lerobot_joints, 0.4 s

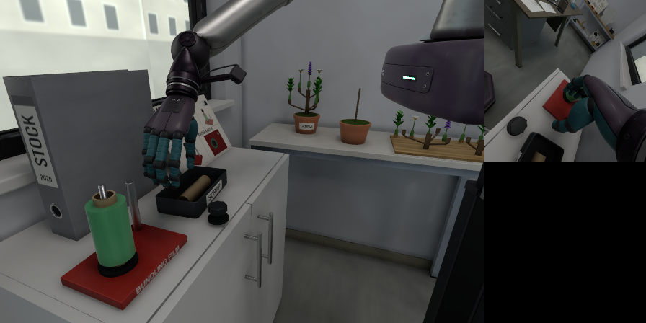R joints 51 77 59 98 -36 40 -81, 495 37 147, 4 0 -100, 0 100 0, 70, tips 15 5 124, 21 89 126, 4 89 125, -13 89 122, -28 91 109. Torso joints 848. Base. Camera 293 467 344, 19 -91 -36, -98 -19 -1
{"j1.pos": 51.2, "j2.pos": 76.9, "j3.pos": 58.6, "j4.pos": 97.8, "j5.pos": -35.6, "j6.pos": 39.6, "j7.pos": -81.1, "grip.pos": 72, "thumb_x.pos": 15.1, "thumb_y.pos": 4.5, "thumb_z.pos": 124.4, "index_x.pos": 21.0, "index_y.pos": 88.9, "index_z.pos": 125.5, "middle_x.pos": 3.6, "middle_y.pos": 89.3, "middle_z.pos": 124.9, "ring_x.pos": -12.9, "ring_y.pos": 89.1, "ring_z.pos": 121.8, "little_x.pos": -27.8, "little_y.pos": 91.2, "little_z.pos": 108.5, "t1.pos": 847.6, "forward.pos": 0.0, "left.pos": 0.0, "turn_left.pos": 0.0}

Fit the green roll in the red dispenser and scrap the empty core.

{"j1.pos": 59.0, "j2.pos": 82.4, "j3.pos": 54.5, "j4.pos": 98.0, "j5.pos": -38.7, "j6.pos": 41.3, "j7.pos": -88.0, "grip.pos": 73, "thumb_x.pos": 15.1, "thumb_y.pos": 4.1, "thumb_z.pos": 124.3, "index_x.pos": 21.0, "index_y.pos": 88.7, "index_z.pos": 125.5, "middle_x.pos": 3.6, "middle_y.pos": 89.8, "middle_z.pos": 125.0, "ring_x.pos": -12.9, "ring_y.pos": 89.3, "ring_z.pos": 121.8, "little_x.pos": -27.8, "little_y.pos": 91.2, "little_z.pos": 108.5, "t1.pos": 847.1, "forward.pos": 0.0, "left.pos": -0.1, "turn_left.pos": 0.0}
